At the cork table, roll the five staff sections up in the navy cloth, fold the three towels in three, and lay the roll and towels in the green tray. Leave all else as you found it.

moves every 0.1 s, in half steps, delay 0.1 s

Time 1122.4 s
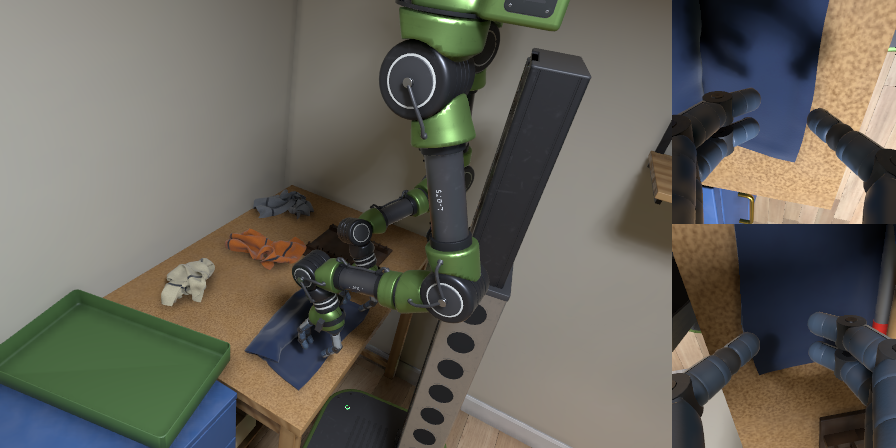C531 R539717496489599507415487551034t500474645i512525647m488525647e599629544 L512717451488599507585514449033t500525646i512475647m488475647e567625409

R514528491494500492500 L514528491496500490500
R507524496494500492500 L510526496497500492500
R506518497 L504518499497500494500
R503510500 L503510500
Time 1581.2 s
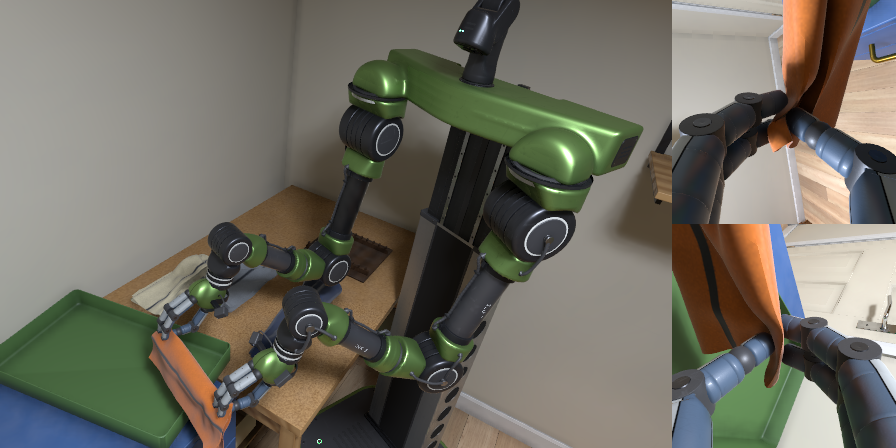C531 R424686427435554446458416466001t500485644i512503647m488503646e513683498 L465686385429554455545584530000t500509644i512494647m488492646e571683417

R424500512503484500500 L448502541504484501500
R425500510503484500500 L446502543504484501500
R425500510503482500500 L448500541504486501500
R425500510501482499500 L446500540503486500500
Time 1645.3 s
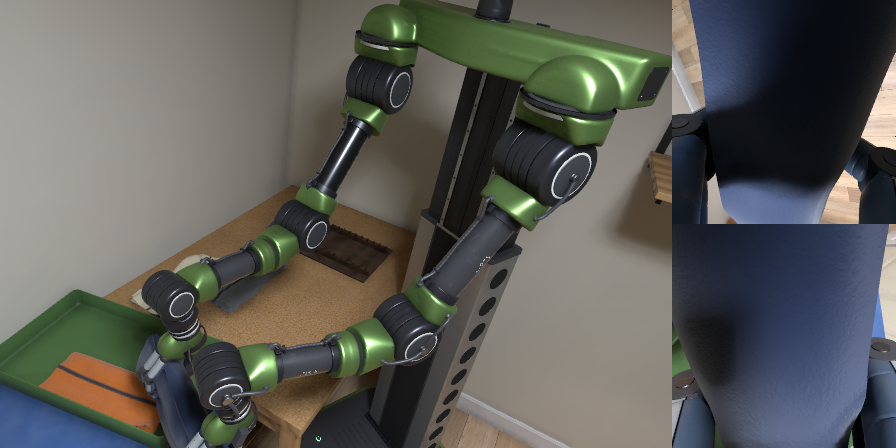C531 R431699401465590474428456446005t500490643i512512646m488511645e495638471 L462699359465590474572544554019t500518643i512484646m488480646e548644401

B501499504
B501499503
Rm500492497 B501499502
B501500502
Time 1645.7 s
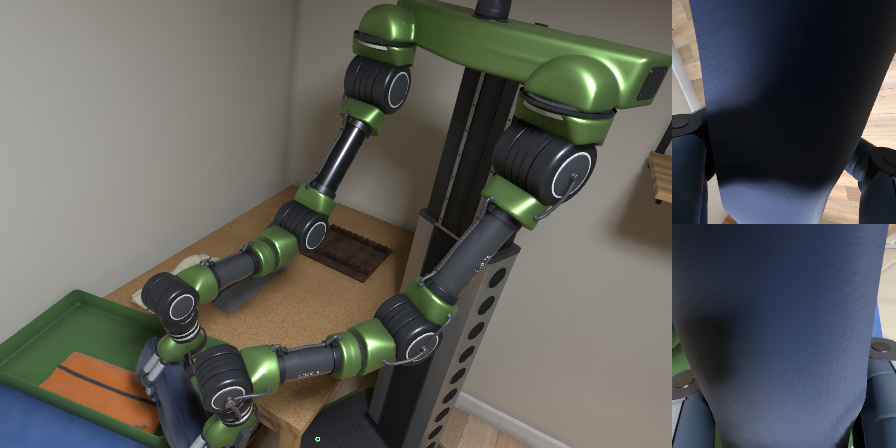C531 R432699399465590474428456446005t500490643i512512646m488511645e495638471 L463699358465590473572544555019t500518643i512484646m488480646e548644401

hold
hold
hold
B500499501
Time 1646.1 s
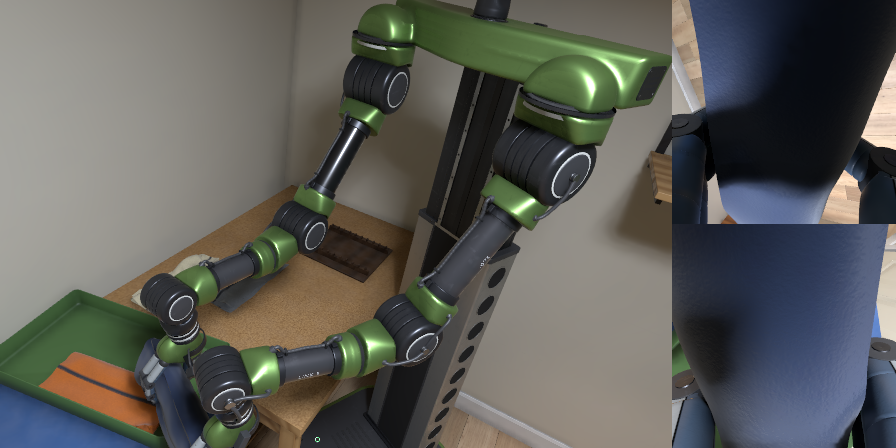C531 R432699398465590473429456445005t500490643i512512646m488511645e494638470 L463699357465590473571544555019t500518643i512484646m488480646e548644401

hold
hold
hold
hold
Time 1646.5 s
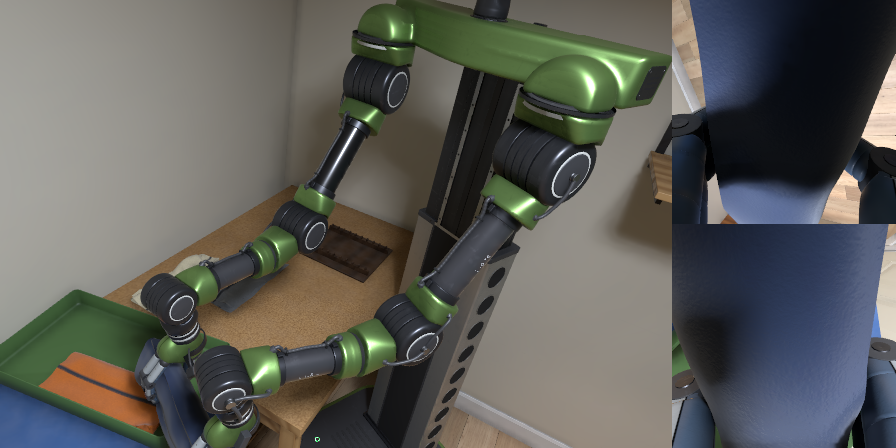C531 R432699399465590473429456445005t500490643i512512646m488511645e494638470 L463699358466590473571544555019t500518643i512484646m488480646e548644401

hold
R500496506 L500496506
R496496510500498500500 L497496511500498500500
R487496518500496500500 L493494521500496500500
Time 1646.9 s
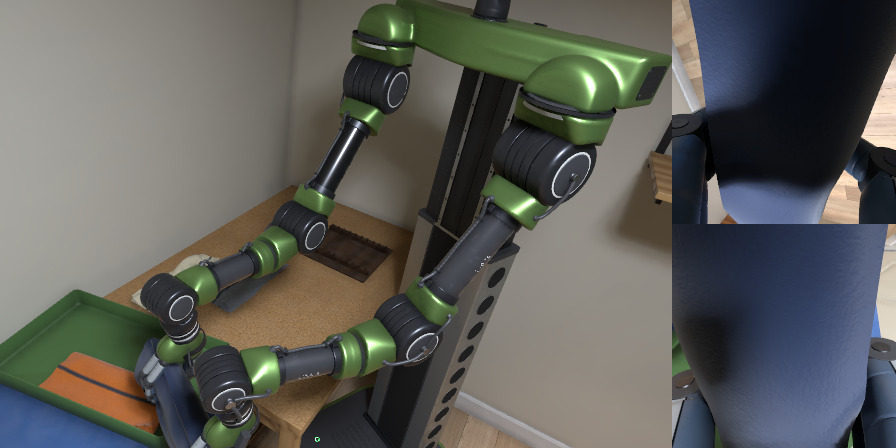C531 R432699399465590473429456445005t500490643i512512646m488511645e494638470 L463699358466590473571544555019t500518643i512484646m488480646e548644401

R479494524500494500500 L489494531501494501500
R473492530500492500500 L485492541501492501500m500511497
R469492534500492500500 L482492547501492501500
R468492538500492500500 L479490550501492501500
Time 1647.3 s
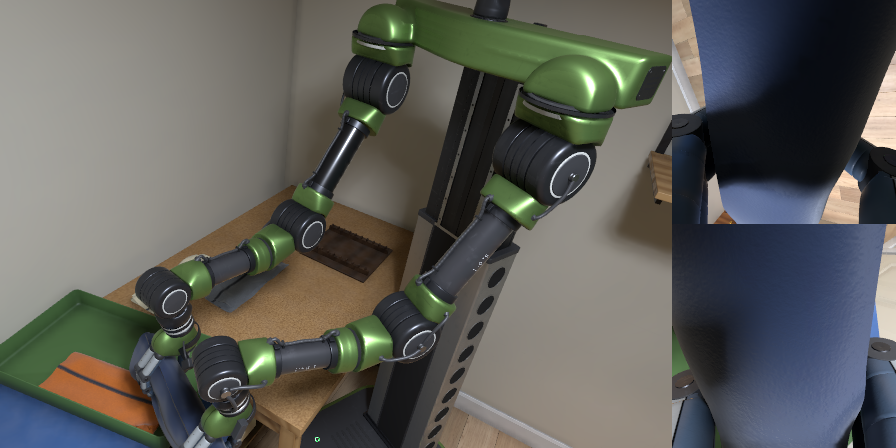C531 R428698402466590472431456443004t500490643i512512646m488511645e493639472 L461698363466590472569544558018t500518643i512484646m488481646e547644402

R468490538500492500500 L479490550501492501500
R466490537500490500500 L479490550501492501500
R466490537501490501500 L479490550501492501500
R466488537501490501500 L479490550501492501500
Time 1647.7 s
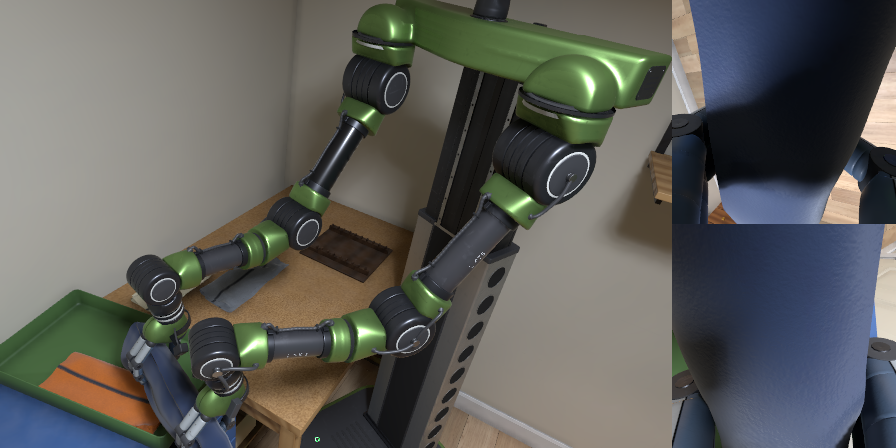C531 R422697409468590470433456439004t500490643i512512646m488511645e491639475 L457697371467590471566544561018t500518643i512483646m488481646e546644405

R468488538500492500500 L480488548501492501500
R468488538500492500500 L480488548503492503500
R469488537500492500500 L480488548503492503500
R468486536501492501500 L479488547501492501500
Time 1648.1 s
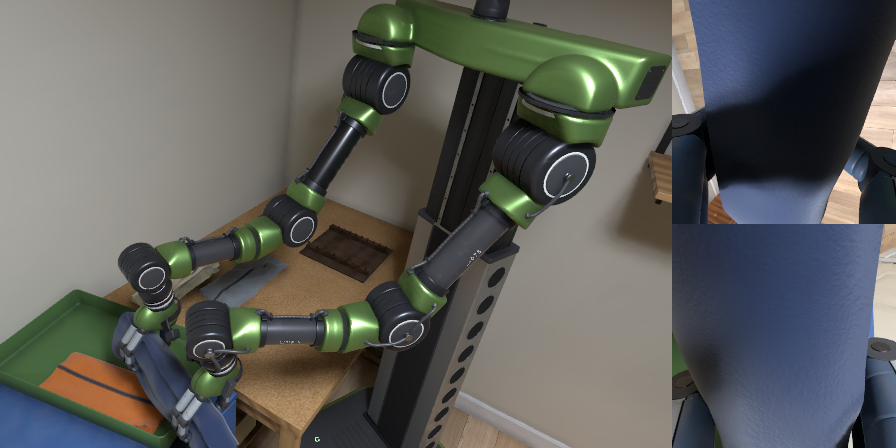C531 R416696415470590469437456436004t500490643i512512646m488511645e488639477 L453696379468590470563544564018t500518643i512483646m488481646e544643408

R468486536501490501500 L479486547501492501500
R468486536500490500500 L479486547501492501500
R470486535500490500500 L480486548501492501500
R470486535499492501500 L480486548501492501500
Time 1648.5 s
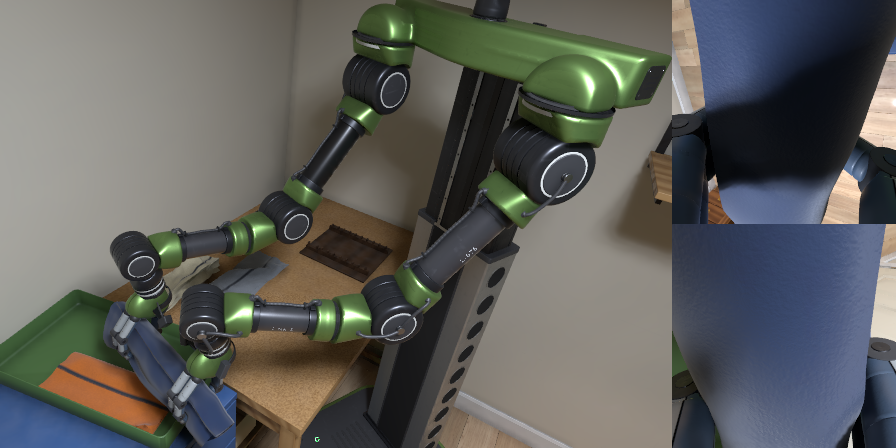C531 R410694421471590467440457433004t500490643i512511646m488511645e485638479 L449694387469590469560544567018t500518643i512483646m488481646e541642411

R470486535500492503500 L482486547501490501500
R470486535501492501500 L482484547503490503500
R472484534501490501500 L482486547503492503500
R472484534501492499500 L482486547504494501500
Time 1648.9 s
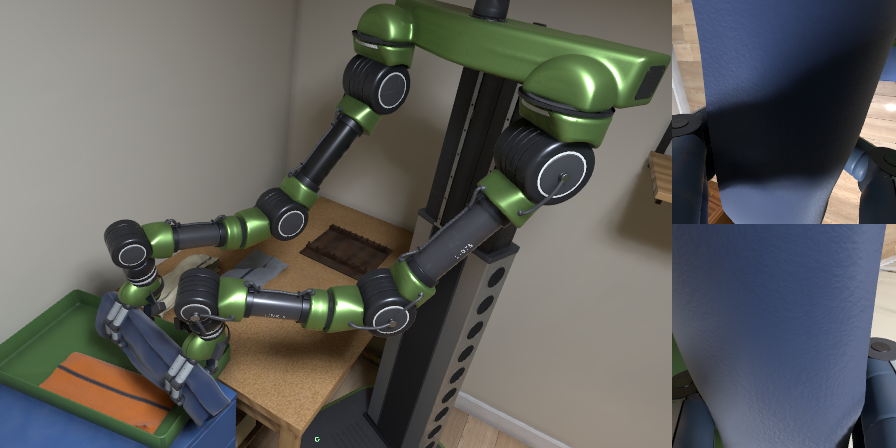C531 R404692428473590466444456429004t500490643i512511646m488511645e482637482 L445692396470590468555544571018t500518643i512483646m488481646e538640414

R472484534503492497500 L480484545504494501500
R472484534504494499500 L480482545506494500500
R473482533504492499500 L480482545506494500500
R473482533504492499500 L483482545506494500500
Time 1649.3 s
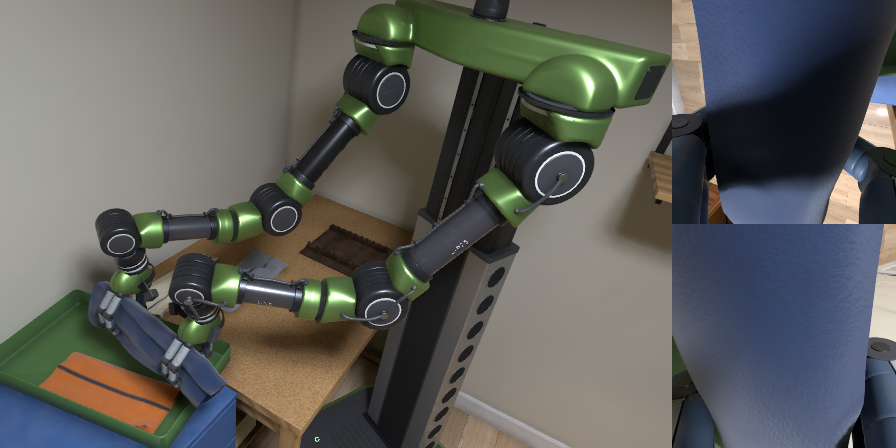C531 R398690433475591466447458426004t500490643i512511646m488511645e478635483 L441690404472591469553542574018t500518643i512483646m488481646e534637416

R475480534506494497500 L482480544506494500500
R475480534506494497500 L482482544506494500500
R473480533504494499500 L482480544506494500500
R473480533504492499500 L480480545506494500500
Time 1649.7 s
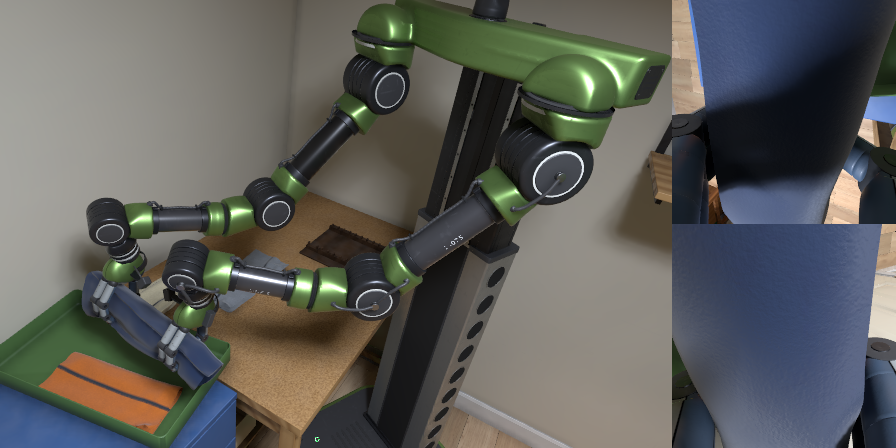C531 R394687439478592467449461424004t500490643i512511646m488511645e475633484 L438687411473592470551540576018t500518643i512483646m488481646e531635418

R475480531504492499500 L483480545506494500500
R476478533506494497500 L483478545506494500500t500488496
R476478533506494497500 L485478544506494500500
R475476531504494499500 L483476543507494501500i500509496
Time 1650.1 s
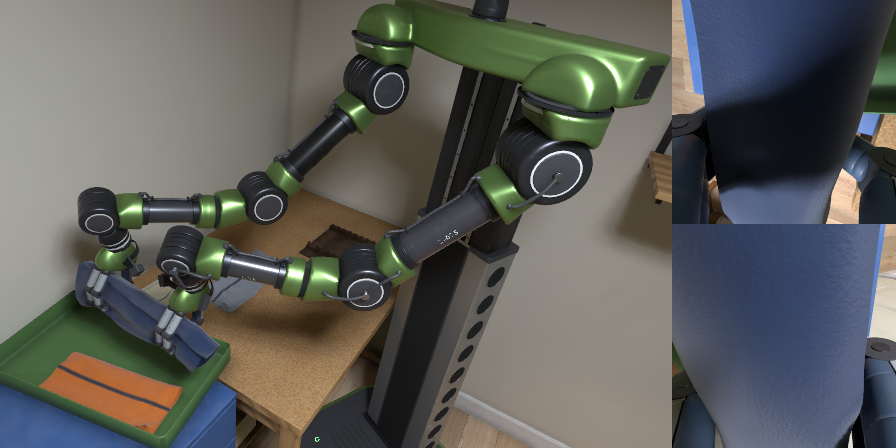C531 R389684444481593469452463421004t500490643i512511646m488511645e471630485 L434684419475593472548537579018t500517643i512483646m488481646e527632421

R476476533504492499500 L482476544507494501500m500511497
R476474533504492499500 L482476544506494500500
R478474531504492499500 L483474543506494500500
R478474531506494497500 L483474543506494500500
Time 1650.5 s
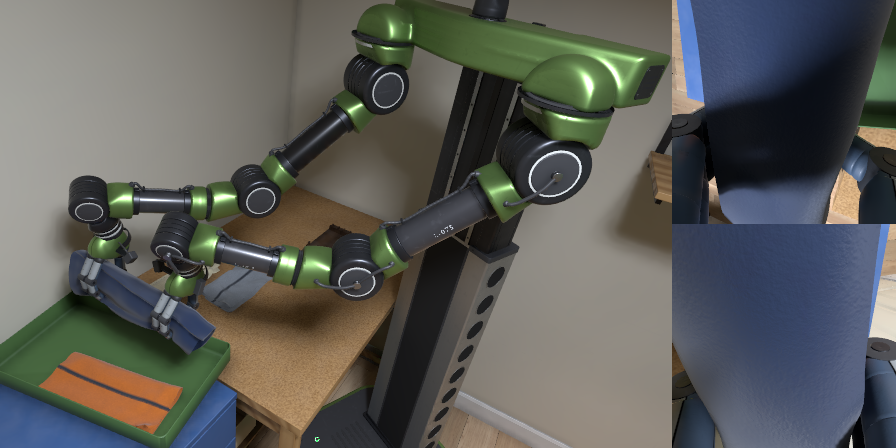C531 R384681450483594470455466418004t500490643i512511646m488511645e466626486 L431681426476594474545534582018t500517643i512483646m488482646e523628424

R478474531506494497500 L483474543507494501500
R478474531504494499500 L483474543506494500500
R478474531504494499500 L483474543506494500500
R478474531504494499500 L485472544506494500500
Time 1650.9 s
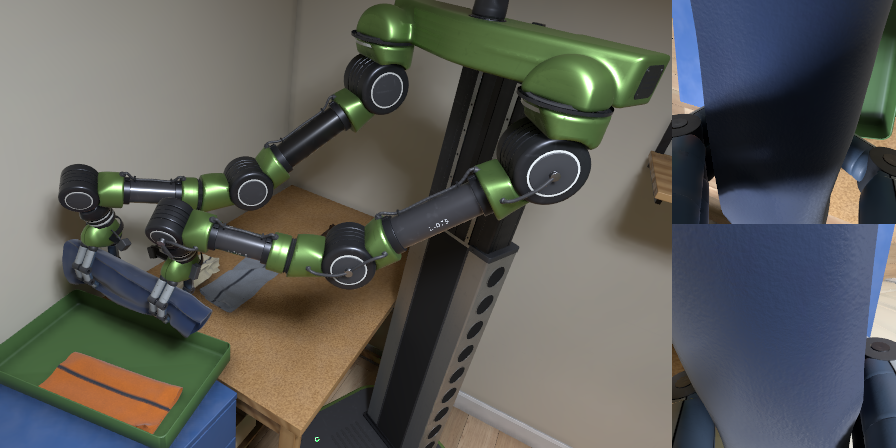C531 R379677456486595472457469415004t500489643i512511646m488511645e461621487 L427677435478595476542531585018t500517643i512483646m488482646e518622427

R479472530504492499500 L483472543506494500500
R480474528504492499500 L485474538506494500500
R483476526504494499500 L489476534506494500500
R490480518504496499500 L492480525
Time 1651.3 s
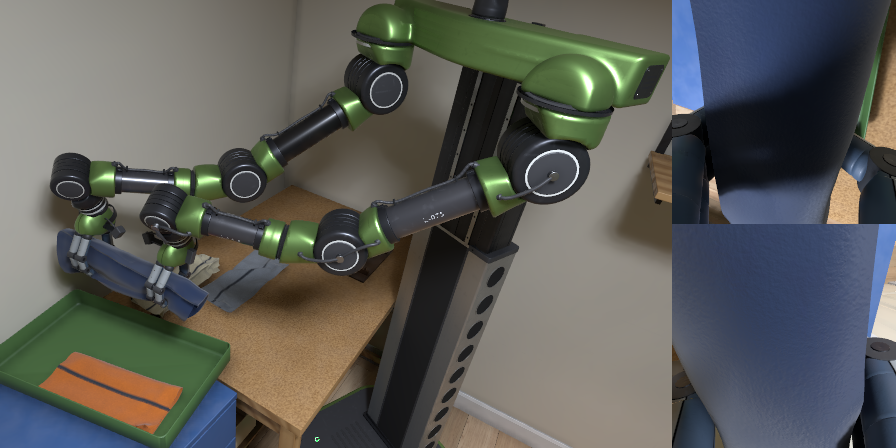C531 R375673461488596474461471413004t500489643i512511646m488511645e457617488 L423673442479595478539529587018t500517643i512483646m488482646e515617430

R494486511 L497486517504498501500
R500490506
R503494503 L503494503
hold
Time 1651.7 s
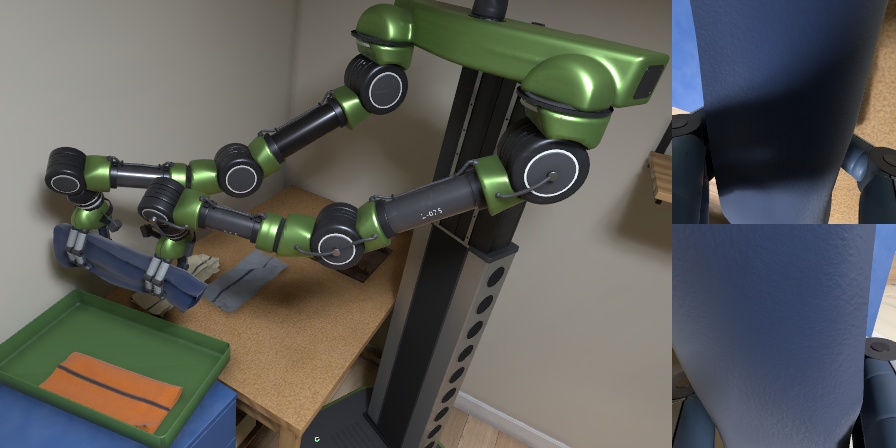C531 R374671462489596475461472412004t500489643i512511646m488511645e456615489 L422671444479596479539527588018t500517643i512483646m488482646e514616430

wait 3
R506496497
L507496499
R508496497
R507496499
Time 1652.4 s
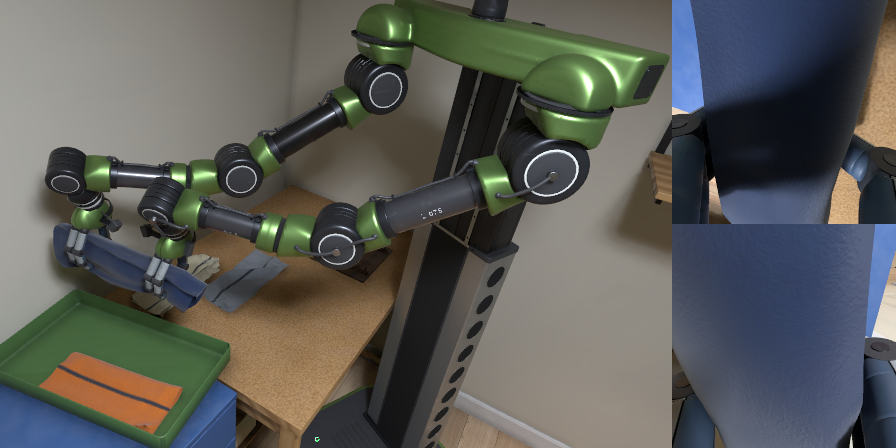C531 R374671462489596475461472412004t500489643i512511646m488511645e456615488 L422671444479596480539527588018t500517643i512482646m488482646e514616430

hold
L504496499
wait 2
R506498500 L504498499
R506508500e496504499 L504508499e494504500
R506524500e496520499 L504524499e494518500
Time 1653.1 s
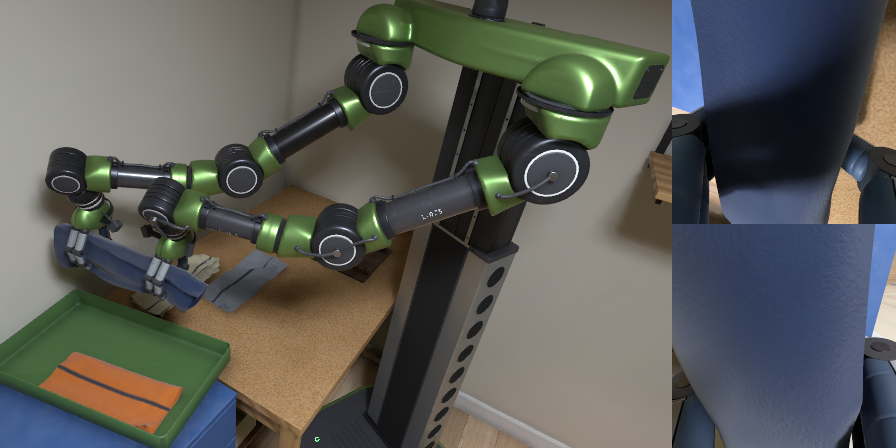C531 R374672462489596475461472412004t500489643i512511646m488511645e456616488 L423671444479596480539527588018t500517643i512482646m488482646e514616430

R503540500e494534500 L503540500e494532500
R503554500e493542499 L503554500e494542500
R503558500e494544500 L503558500e494546500
R506556500e496546499 L506556500e496546501
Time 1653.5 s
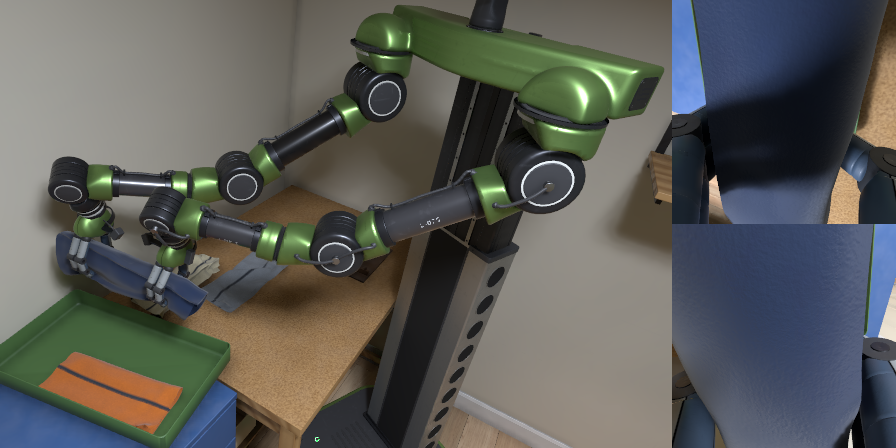C531 R374679462489596475461472412004t500489643i512511646m488511645e456623488 L422679444479596480539527588018t500517643i512482646m488482646e514624430

R506546500e496544499 L506546500e496544501
R506544500e496542499 L506544500e496544501
R506544500e493542499 L506544500e494542500
R503544500e493540499 L504544499e494542500
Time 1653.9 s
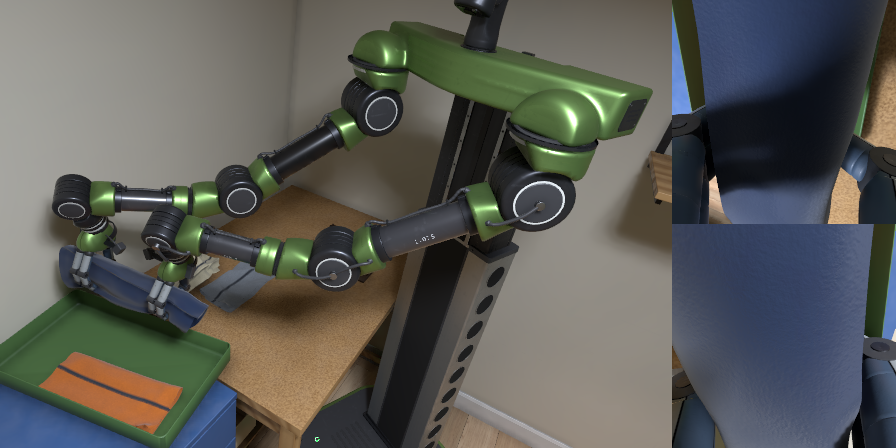C531 R374688462489596475461472412004t500489643i512511646m488511645e456630488 L423687444479596480539527588018t500517643i512482646m488482646e514630430

R503546500e493542499 L503546500e494542500
R503544500e496544499 L503546500e494544500
R504548501e496546499 L504548499e494546500
R506546500e496546499 L504546499e497546500
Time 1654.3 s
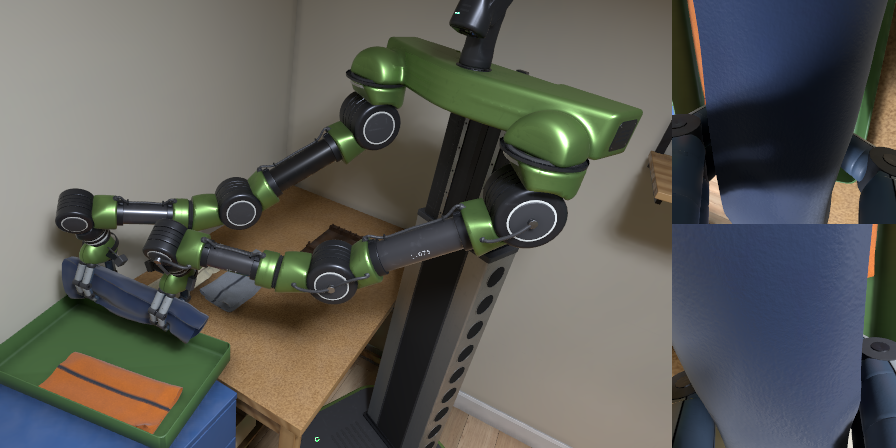C531 R374696462489596475461472412004t500489643i512511646m488511645e456638488 L423696444479596480539527588018t500517643i512482646m488482646e514639430

R506546500e496544499 L506546500e494546500
R504538499e496542499 L506538500e494544500
R503526500e494534497 L506526500e494536500
R503510500
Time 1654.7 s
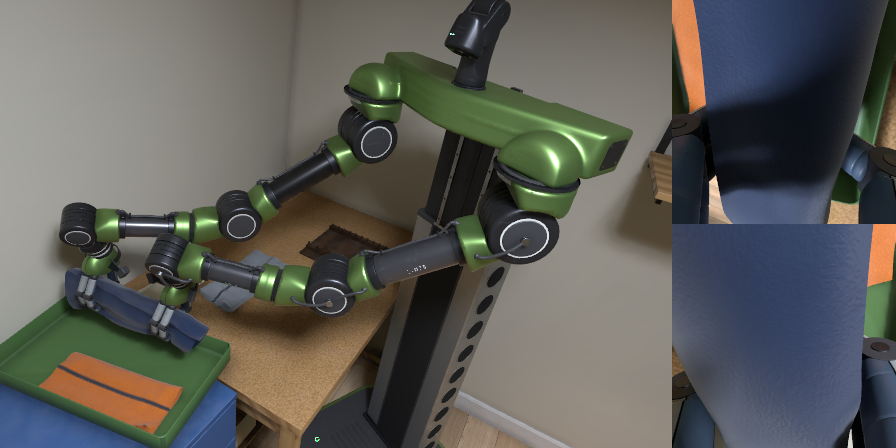C531 R374705462489596475461472412004t500489643i512511646m488511645e456649488 L423705444479596480539527588018t500517643i512482646m488482646e514650430

hold
hold
hold
L503498500
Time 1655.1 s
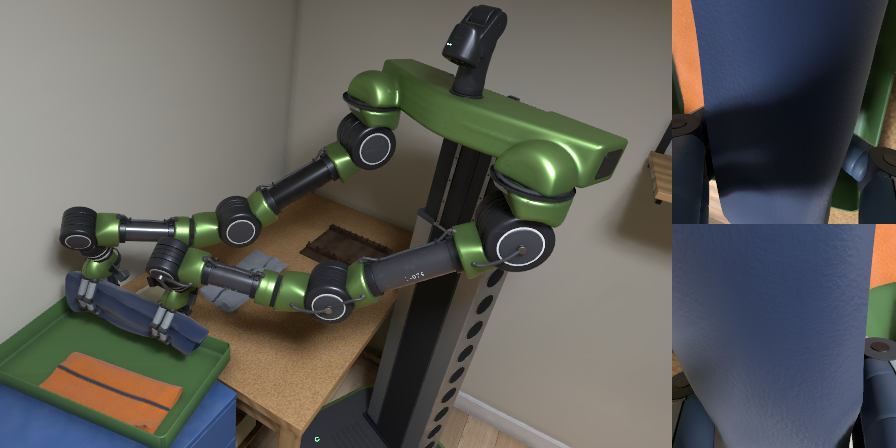C531 R374706462489596475461472412004t500489643i512511646m488511645e456650488 L423706444479596480539527588018t500517643i512482646m488482646e514651430

hold
hold
hold
R504498499 L503498497500498500500
R503500494500498500500 L501500496
